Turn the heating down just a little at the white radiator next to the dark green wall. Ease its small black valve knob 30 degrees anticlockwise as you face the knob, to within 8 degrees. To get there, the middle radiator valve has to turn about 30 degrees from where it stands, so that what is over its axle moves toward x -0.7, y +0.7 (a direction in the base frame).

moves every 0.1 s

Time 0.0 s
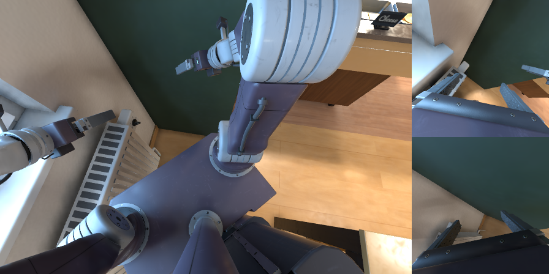C569 R486628366450575543584531544110e517534290 L418614308515573566594468514110e450536225

R500500500500500500489
R497502501500497501500
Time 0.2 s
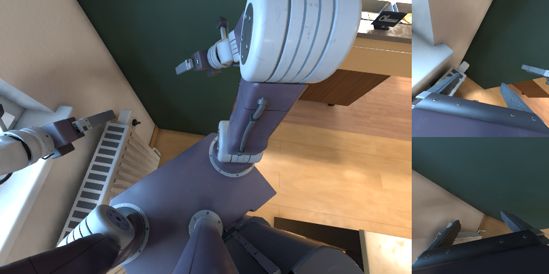C569 R485628366450575543584531545100e517534290 L418614308515573566594468514110e450536225

R492506501500493502479
R484512501501487503500
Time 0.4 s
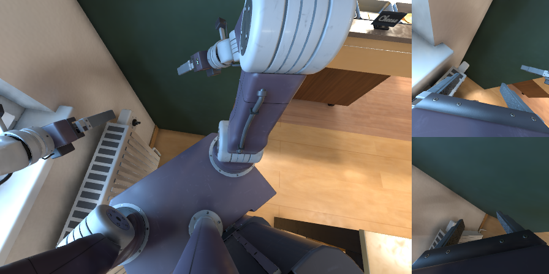C569 R483630367446574540581532550089e517534294 L418614308515573567594468514110e450536225

R477518501503481505489
R473522500505477508500
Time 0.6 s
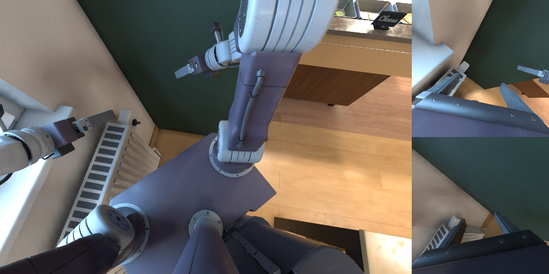C569 R478634367438571533571534562078e518536302 L418614308515573567594468514110e450536225

R472525498507477511490
R472527494509479512500
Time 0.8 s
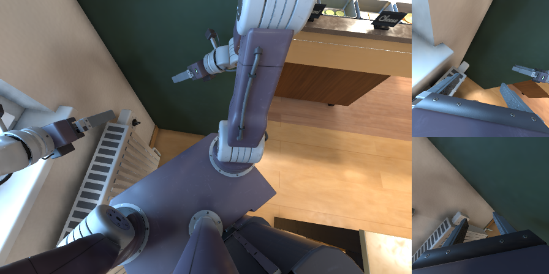C569 R472640366428564525557535574068e519540315 L418614308515573567594468514110e450536225

R473528491512481512489
R474528488514483512500
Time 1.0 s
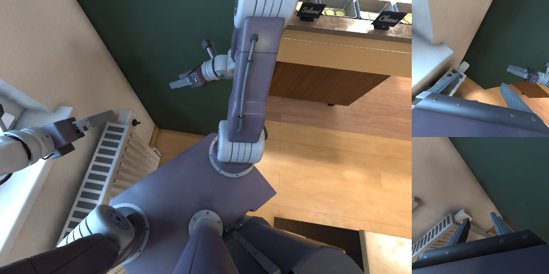C569 R466646364420556520543532584057e520546327 L418614308515573567594468514110e450536225

R475528486515486512490
R475530484516489512500
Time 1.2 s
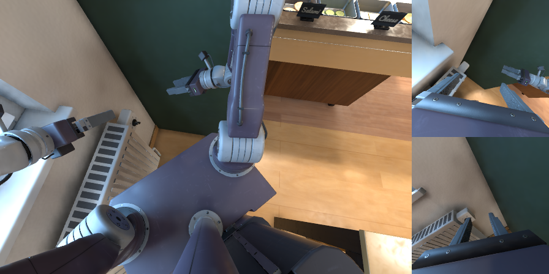C569 R463650362415549518535528590047e520555337 L418614308515573567594468514110e450536225

R476531482517491511489
R475534481519492509500
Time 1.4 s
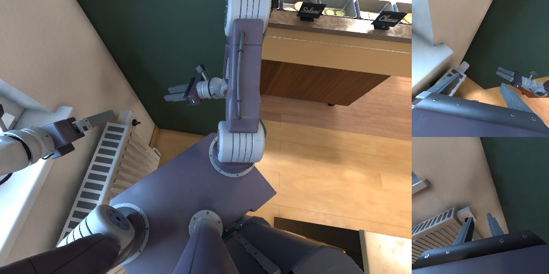C569 R456659358409538517525516595036e519566347 L418614308515573566594468514110e450536225

R474537479521493508500
R472540477524494507500
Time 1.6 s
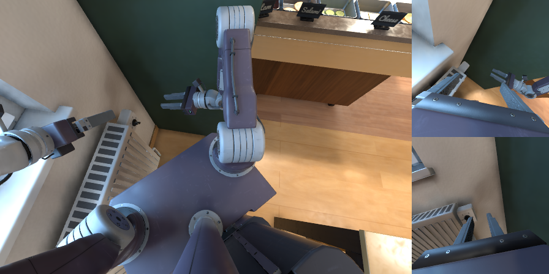C569 R450667354406531518519502598036e515580354 L418614308515573566594468514110e450536225

R471541477526495506500
R470540477527496507500
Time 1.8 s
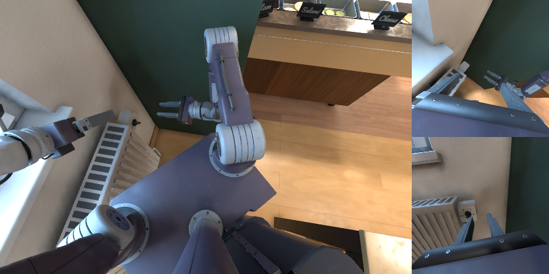C569 R446673350405525519517489598036e508596358 L418614308515573566594468514110e450536225

R470536476526496509500
R474527478523497509500
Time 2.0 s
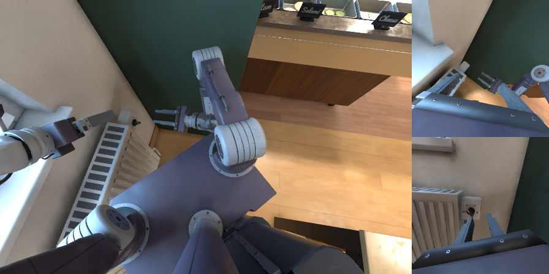C569 R438683345403513520515468593036e499612356 L418614308515573566594468514110e450536225

R479518481519497509500
R485510485513498507500
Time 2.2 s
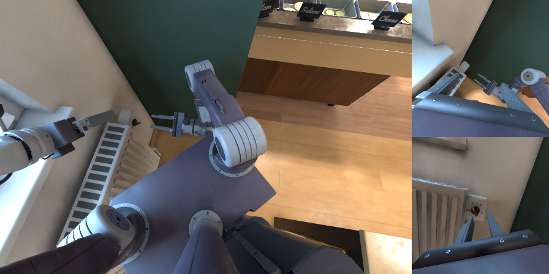C569 R434686341402505519515457589036e493623353 L418614308515573566594468514110e450536225

R491505490508499505500
R495502495504499503500
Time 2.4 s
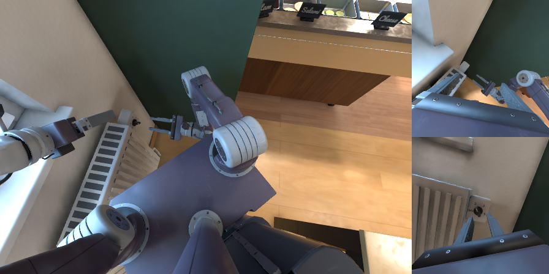C569 R432687340402501519516453587036e489627350 L418614308515573566594468514110e450536225

R498500498
R500499499
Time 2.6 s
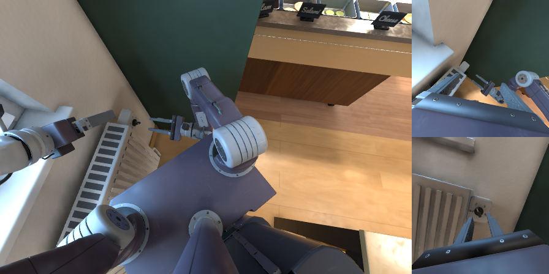C569 R432687339402500518516453587036e489628350 L418614308515573566594468514110e450536225

hold
hold
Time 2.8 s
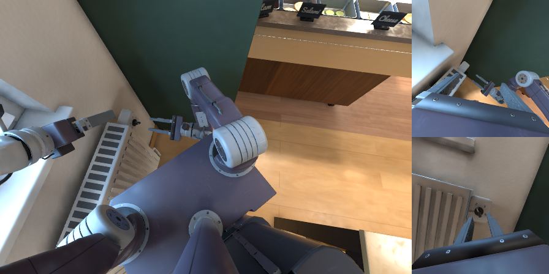C569 R432687339402500518516453587036e489628350 L418614308515573566594468514110e450536225

R493499499502500500500
R485499499504500499500
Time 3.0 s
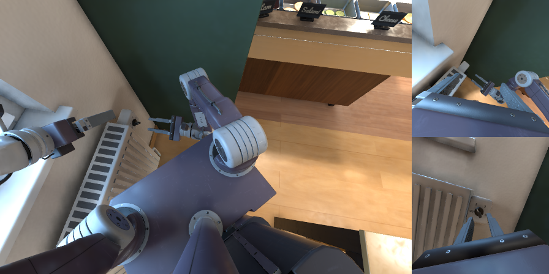C569 R430687339402500518516451586036e488628349 L418614308515573566594468514110e450536225

R476499499507500499500
R471498500508501499500
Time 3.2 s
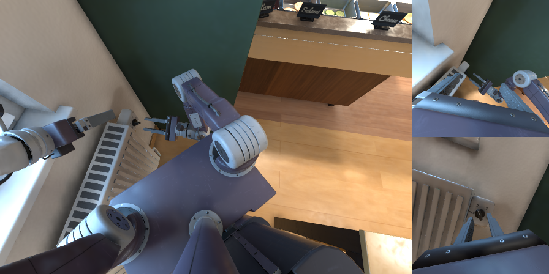C569 R425687339402500518515447583036e482627346 L418614308515573566594468514110e450536225

R473498501506501499500
R479499502503500499500
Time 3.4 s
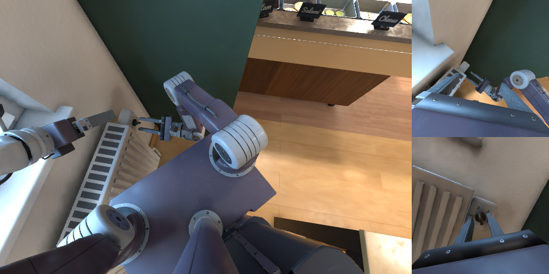C569 R419686340402500518515444581036e476626343 L418614308515573566594468514110e451536225

R486500502
R492499501
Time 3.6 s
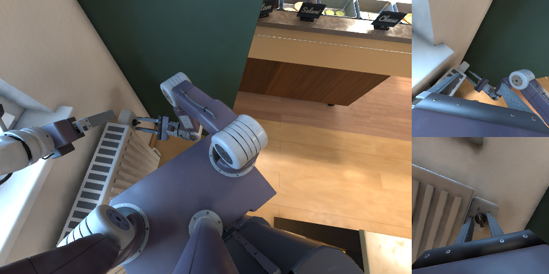C569 R417686340402500518515443581036e474625341 L418614308515573566594468514110e450536225

R497499500
hold
